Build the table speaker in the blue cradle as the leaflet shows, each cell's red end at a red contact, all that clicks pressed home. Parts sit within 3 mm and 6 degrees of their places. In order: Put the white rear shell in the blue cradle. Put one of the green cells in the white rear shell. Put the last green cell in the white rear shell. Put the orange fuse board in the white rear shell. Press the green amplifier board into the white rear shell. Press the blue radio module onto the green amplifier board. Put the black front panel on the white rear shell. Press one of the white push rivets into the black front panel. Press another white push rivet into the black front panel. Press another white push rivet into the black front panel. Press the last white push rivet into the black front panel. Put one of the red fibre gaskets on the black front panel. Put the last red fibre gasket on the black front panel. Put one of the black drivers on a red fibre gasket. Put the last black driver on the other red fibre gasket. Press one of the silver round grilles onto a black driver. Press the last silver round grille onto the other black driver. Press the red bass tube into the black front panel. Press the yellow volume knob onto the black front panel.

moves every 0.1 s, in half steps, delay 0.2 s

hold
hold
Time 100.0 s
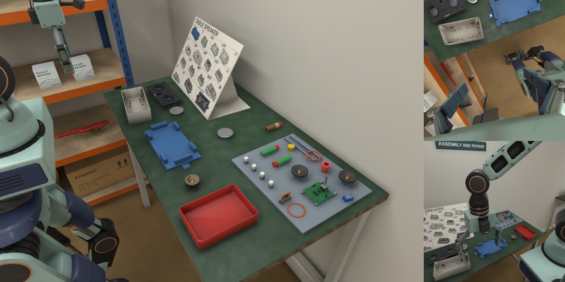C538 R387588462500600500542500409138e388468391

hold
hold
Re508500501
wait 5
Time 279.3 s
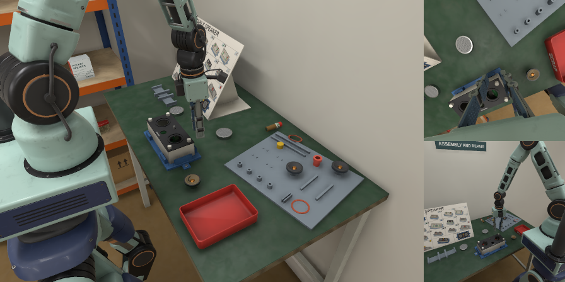C538 R491631436503600502529501404048e464486401

R629510529502486491500
R627514529502486491500
R629518527502486491500
R627520528502488491500
R625522528502488491500
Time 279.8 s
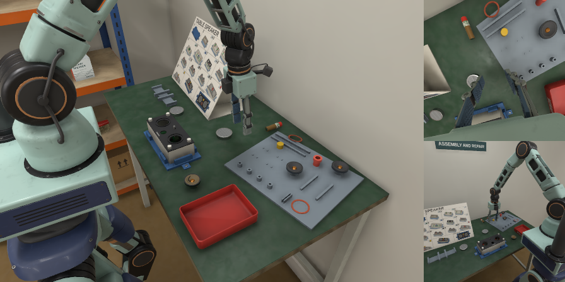C538 R525634444508600504541500409059e480499402

R623524528502488489500
R615528526502488489500
R600530524502490491500
R572532517503492493500
R543528512
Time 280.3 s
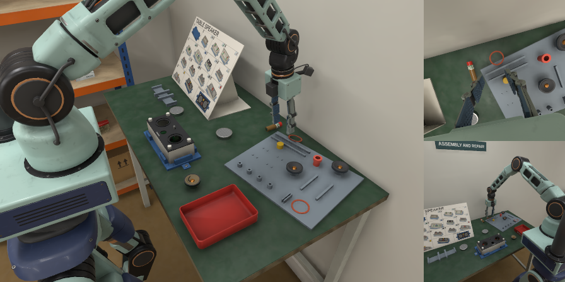C538 R559641450514599506551498414059e495520403

R518514507
hold
hold
hold
hold
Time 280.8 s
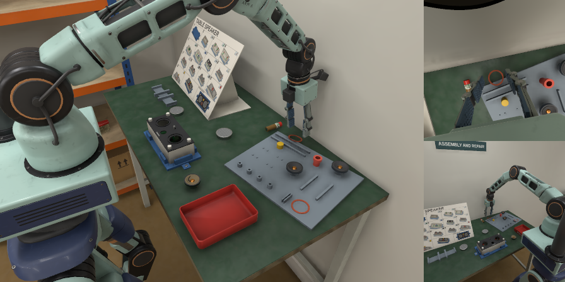C538 R567645452516598507553498415059e497527404

R500518500498498500500
R500532498496498501500
R500536498
R500524500
R500514500
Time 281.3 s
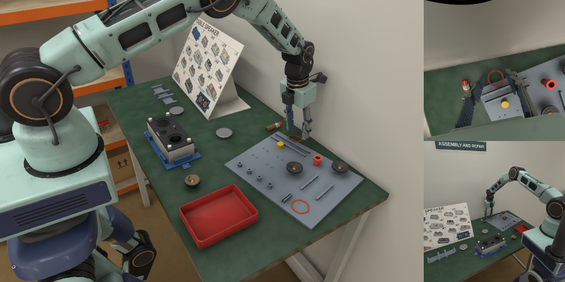C538 R567650452516599506554497416059e498531405

R500504500
hold
hold
R500500500500500500486
hold
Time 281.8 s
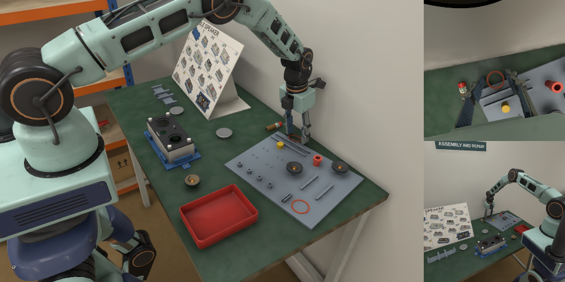C538 R567652452516599506554496416059e498532405

hold
hold
R498496500
R494476499
R482454501
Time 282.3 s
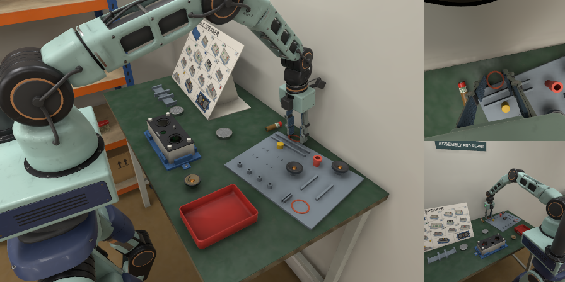C538 R567652452516599506554496416047e498532405

R448442503502502498500
R412440508503502495500
R394448507503502495500
R385458507503502495500
R381468506504502497500
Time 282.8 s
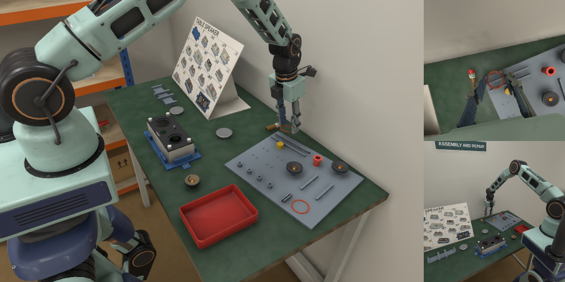C538 R553639453519598508553497415047e487510406

R379474508504500497500
R376478509502502498500
R377482506501502496500
R377484506503502495500
R379486506504502497500
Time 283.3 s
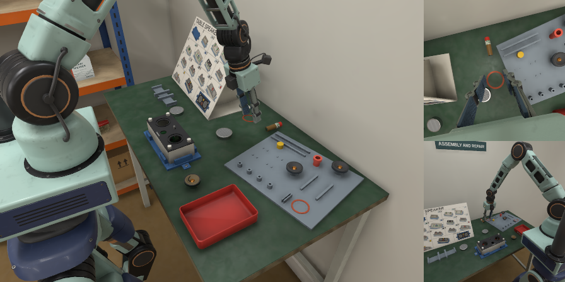C538 R520631456524596511551498414047e463492411

R377488508504502497500
R376490509503502495500
R376490509503502495500
R377494508503502495500
R377498508503502495500
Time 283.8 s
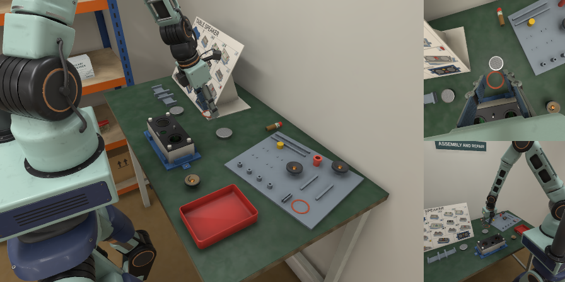C538 R486627458529595515549499413047e433484416

R379500508503500495500
R399504506501500496500
R424510506502500498500
R456518504
R482522501
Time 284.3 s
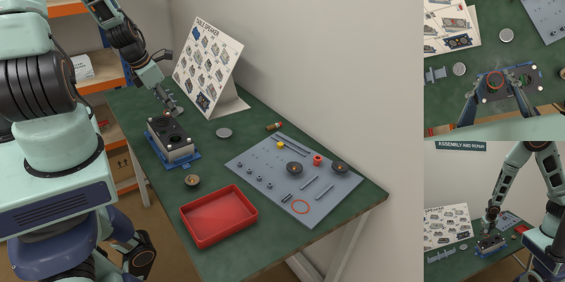C538 R456627460533593518548500412047e403486416

R496516501
hold
hold
hold
hold
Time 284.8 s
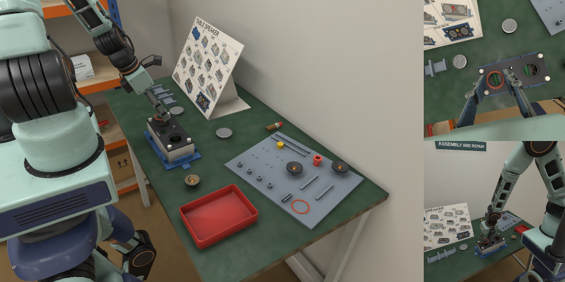C538 R452631460533593518548500412047e401488418

hold
hold
R501514504
R501526506502500502500
R501526504
R500520500
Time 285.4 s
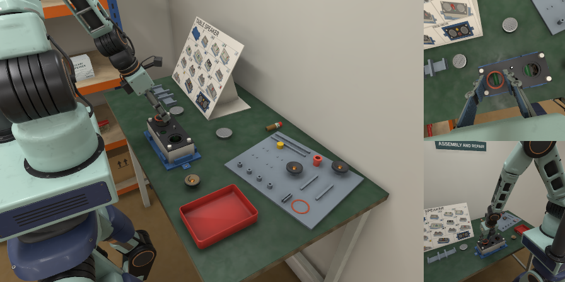C538 R452634461533593519548501412047e401490421

R500510500
hold
hold
R502500500500500500507
hold
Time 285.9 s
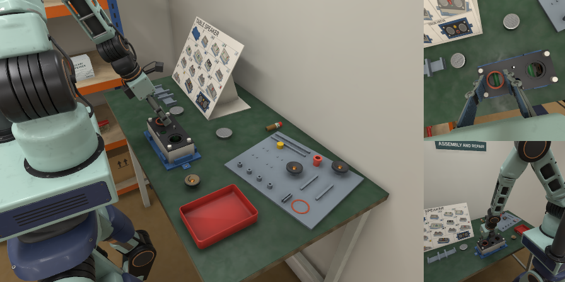C538 R452636461532593519548501412047e401492423

hold
hold
hold
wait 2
R498500500500492500500
R498500500498482500500
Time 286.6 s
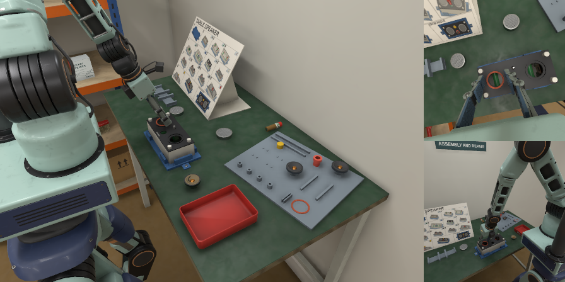C538 R453636461532593519548501412054e401492423

R498498500498478500500
R498500500500476500500
R500500500500476500500
R500500500500476500500e512496500
R500500500500478500500
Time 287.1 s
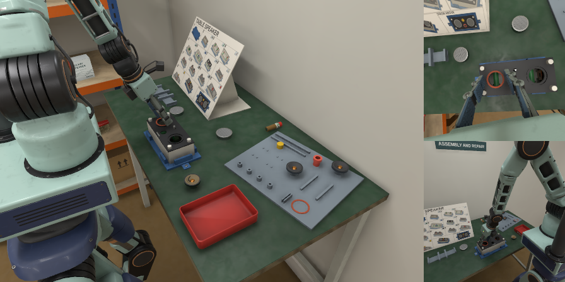C538 R452636461528593524565500424054e406490422

R498500500500482500500
R502500500502490500500
R504500497
R504500497500500500500
R506500497
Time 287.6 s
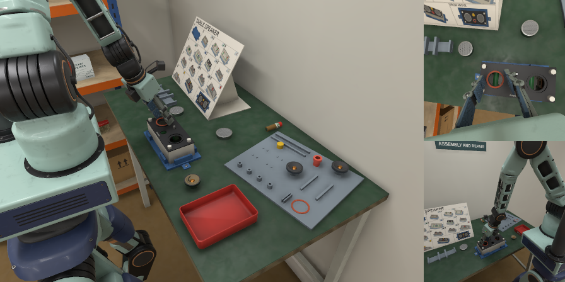C538 R453636461525592529574500433054e407490422

hold
hold
hold
hold
hold
R509482494500500500503
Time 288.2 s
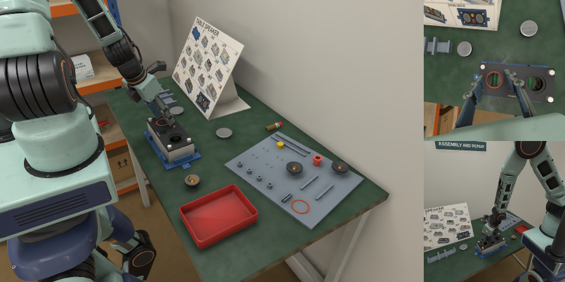C538 R453636460525593528574500433054e408490422

R521464484500502500500
R549464458498508502500
R578474435497514505500
R594486426499516504500
R599494421499516504500
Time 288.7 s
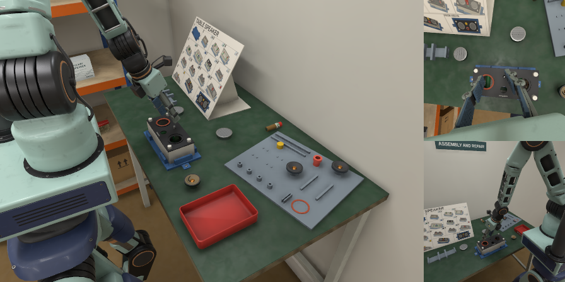C538 R464629452525593526570501429057e419482415

R597500421497516505500
R603504418497518505500e592498471
R603506418498518502500e588502468
R601508418498518502500e590506459
R605510418496518503500e595508450
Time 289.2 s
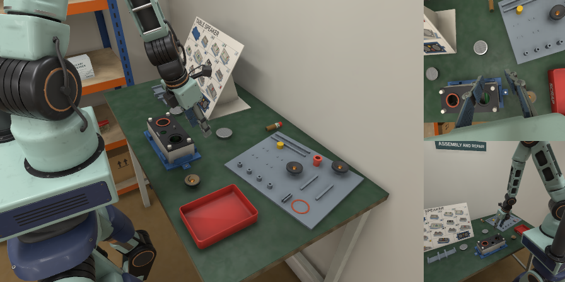C538 R491629430525595521559502419057e445480406

R597512421496518503500
R583510432498516502500
R571508442498514500500
R564508448498512500500
R560510452498510500500
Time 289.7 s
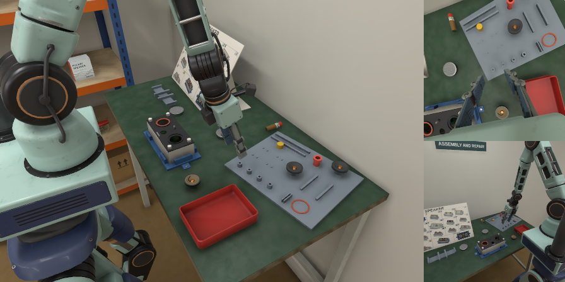C538 R515632410525596515546502411057e467483390

R562508452500510500500
R560508452500510500500
R566510447500512500500e547528410
R580518437498514502500e549538410
R594524426498516502500e549550410
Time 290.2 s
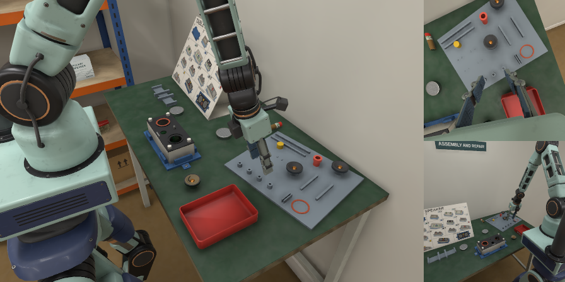C538 R531635396526596512537501407057e482489368

R592528426498516500500e543554423
R578528437498514500500e536550443
R555528455500510498500e527538471
R530524476e517524493
R513512492500502498500e509510502
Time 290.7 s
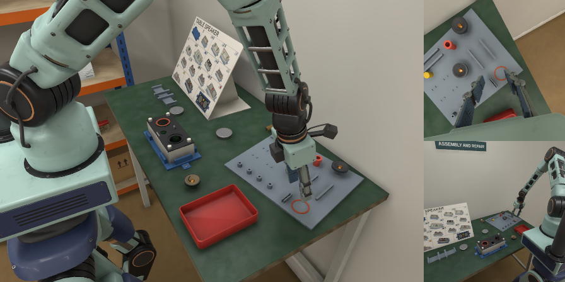C538 R553643379525597507524501403057e493503348

Re501500506
hold
hold
hold
R499522496498500500500
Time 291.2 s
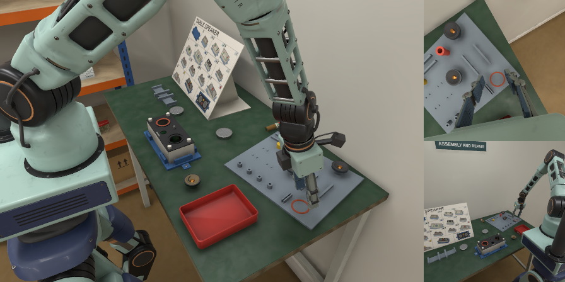C538 R554644378526596507524500403057e494504348

R499540492
R499542494
R500528498
R500514500
hold
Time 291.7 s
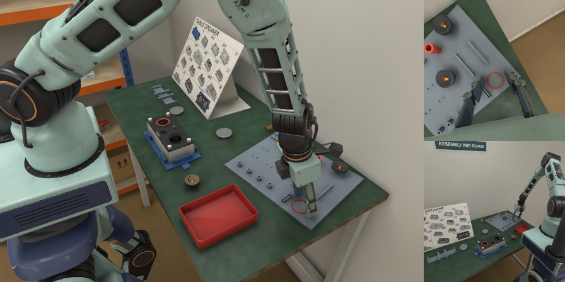C538 R554651377526596506524499403057e497508352

hold
R500510500500500500490
R500510500500500500490
R500510500500500502490
hold
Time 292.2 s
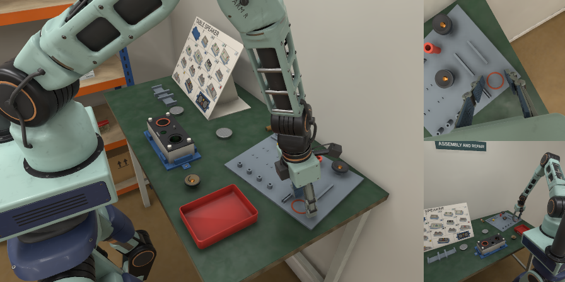C538 R554651377526596506524499403057e497508353

hold
hold
R500512502
R500512502500500500497
hold
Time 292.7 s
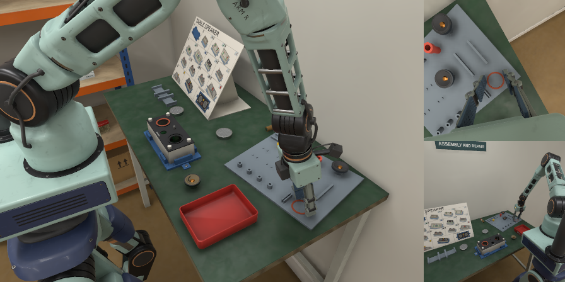C538 R554651376525597505524499403048e497508352

hold
hold
hold
R500504500
R500492502
R500486502
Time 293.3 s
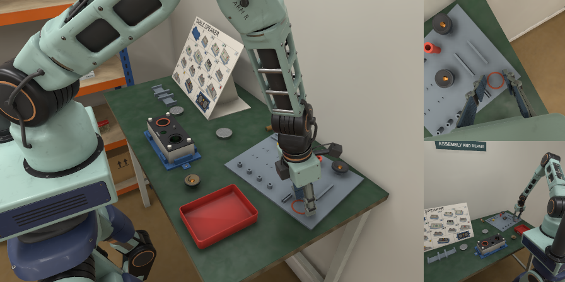C538 R554651377525597506524499403046e497508352

R500488500
R500496500
hold
hold
hold
R489478506
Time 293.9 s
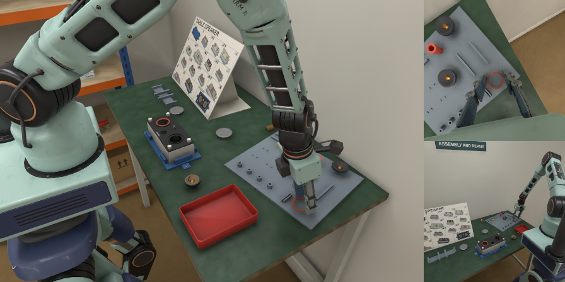C538 R554649377525597506524499403046e496506351

R473454517500498500500
R444444537500494500500
R421450555500492500500
R406456566500492500500
R399466567500492502500e444444571
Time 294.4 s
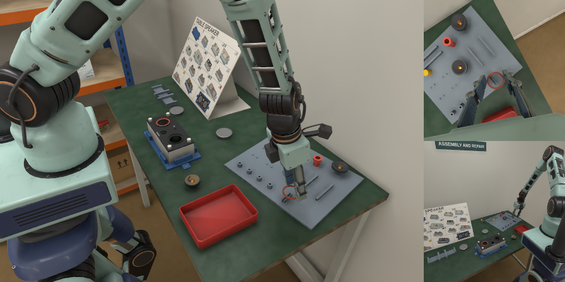C538 R543638384526596507527500404046e488495357

R397474568498492502500e443454576
R399480567498492502500
R402484565500492502500
R406488562500492502500
R411490559500492502500
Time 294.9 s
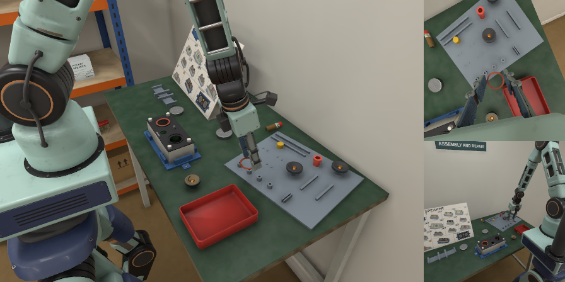C538 R516630403525596509534499406046e470482381

R417494556498492500500
R415496556498492500500
R408494564500492500500
R400496567500490502500
R395498570500490502500
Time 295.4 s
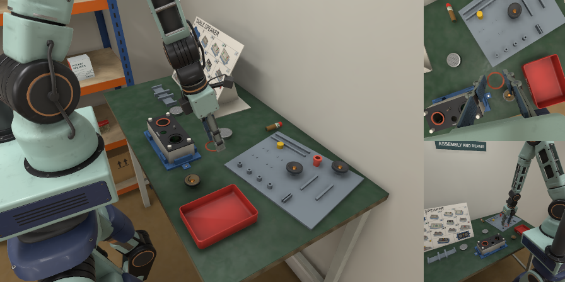C538 R493628419524596510541499409046e448478400

R400502567500490500500
R415506556500492500500
R437510542500494500500
R466520525
R487524508500498502500
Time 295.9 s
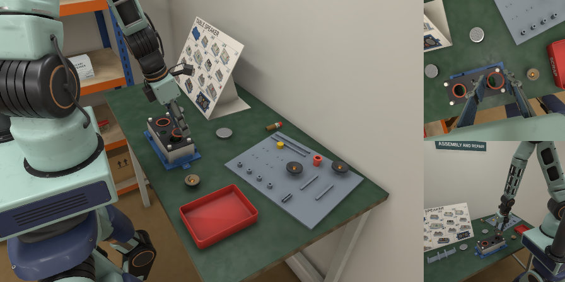C538 R469628436524596512547499412046e429478408

R498514502
R500504500
hold
hold
hold
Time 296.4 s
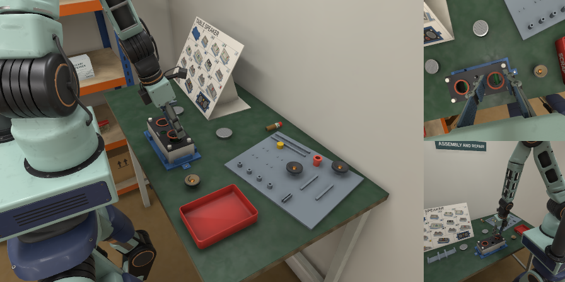C538 R467632437523597512548499412046e426481413

hold
hold
R500512502
R501522504502500500500
R501524506
R500516502
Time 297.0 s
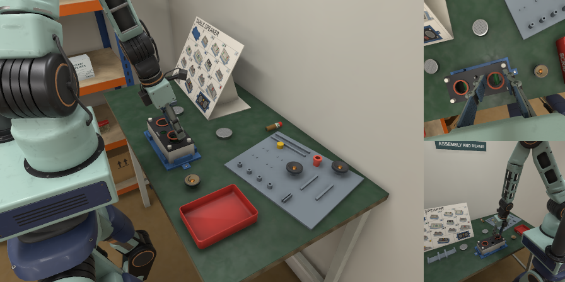C538 R467634437523597512548500412046e424484417

R500508500
R500502500
hold
hold
R500500500500500500508
hold
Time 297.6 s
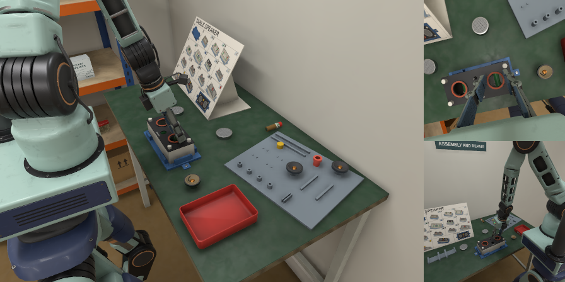C538 R467636438523596513548500412046e423486420

hold
hold
hold
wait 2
R508488497500500500506
R517476495
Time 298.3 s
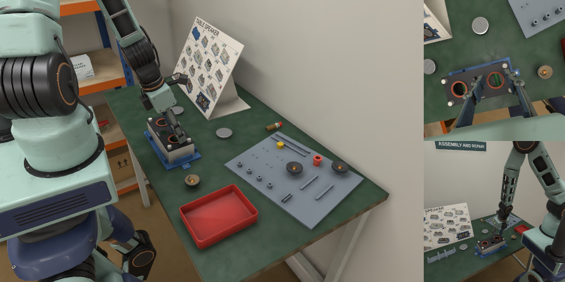C538 R467636438523596513548500412054e423486420

R533478490498500502500
R548488485497500505500
R554492484497500505500
R558492483499500504500
R562494483499500504500
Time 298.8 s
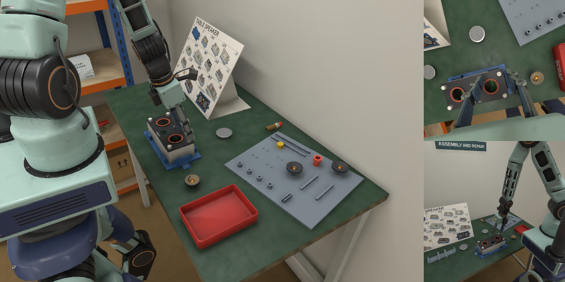C538 R477632434521597511548499412060e440481409

R567498479499500504500e591504441
R573498476497500507500e581508442
R584500472497500507500
R600504467497500507500
R613506463495500507500
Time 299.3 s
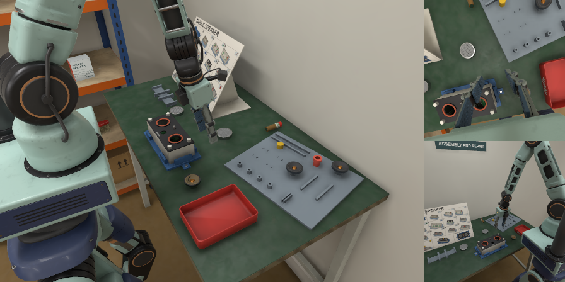C538 R496631429516598508548500412060e464482393

R613506463496500509500
R615506463496500509500
R615510463497500507500
R615512463497500507500
R614514465495500507500
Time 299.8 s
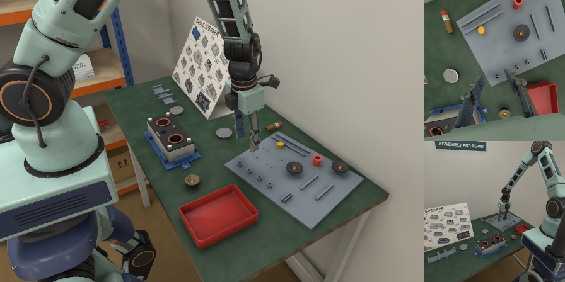C538 R527633418507600504548500412060e486494374

R606516466495500505500
R596520470497502505500
R571520477496502503500
R542520486498500500500
R517512495
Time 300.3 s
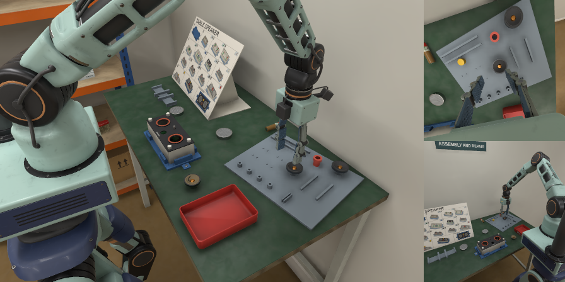C538 R553637410500600501548501412060e500511368

R506504497
hold
hold
hold
hold
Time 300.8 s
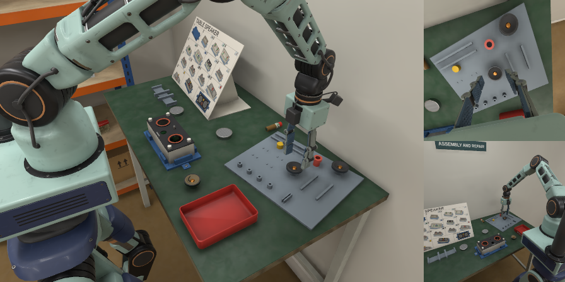C538 R555639409501600500548500412060e501512368

R500516498
R499532496498500500500
R500536498
R498528500
R498514498
hold
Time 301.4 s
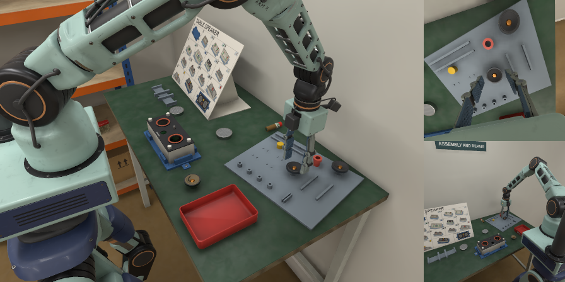C538 R555645408500600500548499412060e503516370

hold
hold
hold
R500500500500500500483
hold
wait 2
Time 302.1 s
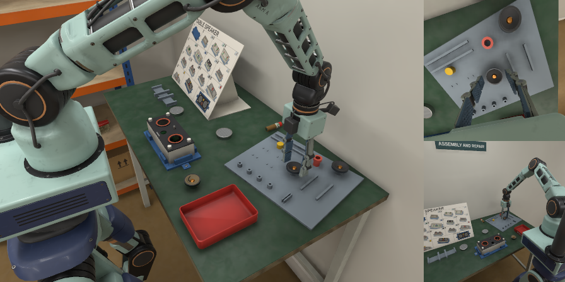C538 R555646408501600500548499412055e503516370

hold
hold
R496488503
R491468506
R468450516
R437444532
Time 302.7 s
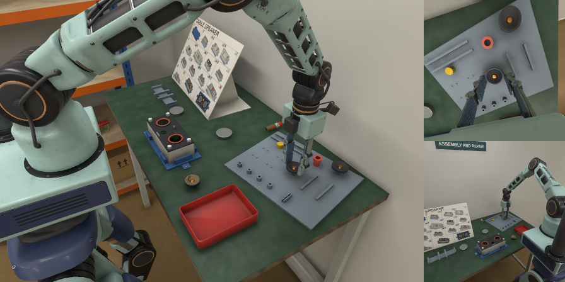C538 R554644409501600500548499412047e502514370

R411450545e456438514
R396458552500500502500e455442520
R394468552
R394476552
R394480552
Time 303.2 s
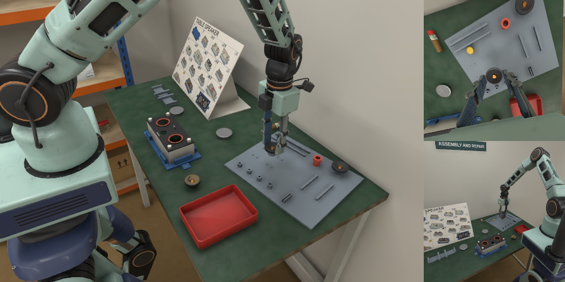C538 R533631419501600500548499412047e489497375

R390482553
R388484555
R392488554
R390488555
R390490555e460484538
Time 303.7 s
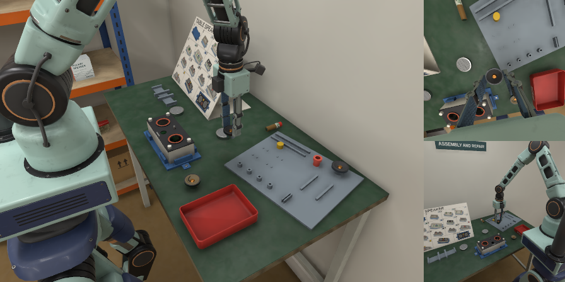C538 R503626434501600500548500412047e476487386

R390492553e462490537
R390496553
R390496555
R390498555
R405504546
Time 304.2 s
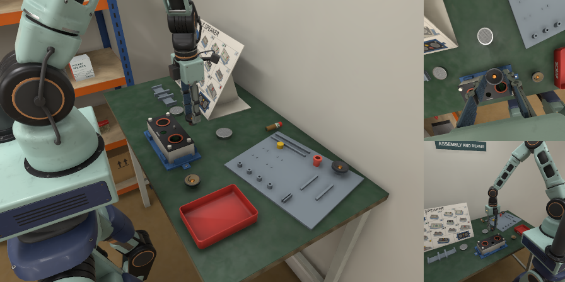C538 R473624449501600500548500412047e463484398

R424508538500500502500
R448514526
R474520513
R494518503
R502510500
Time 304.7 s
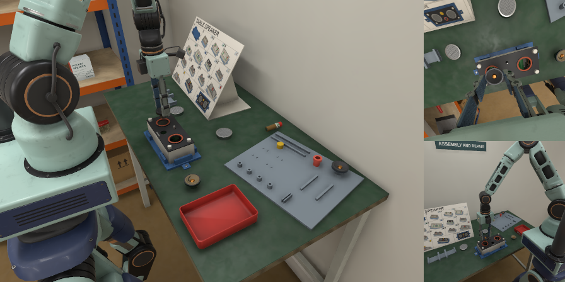C538 R452626460501600500548499412047e456486409

hold
hold
R500498500
hold
hold
hold
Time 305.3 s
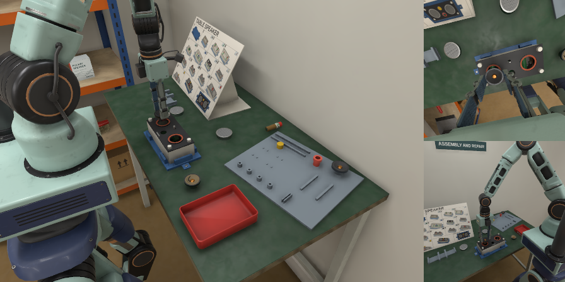C538 R452628460500600500548500412047e457487409

R500522502
R501542504
R501542504
R500528502
R500512500
hold
